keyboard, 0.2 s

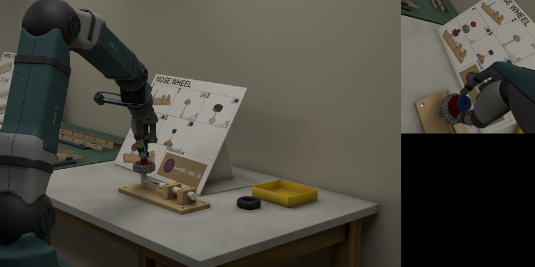R -136 358 1640, 0 100 0, 32 0 95, 15, tips 7 26 124, 23 66 125, 7 45 70. Base. Camera 1314, 0 18 98, 100 -2 0

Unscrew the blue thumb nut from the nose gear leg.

> z2 thumb 6 -1 0 index -5 1 0
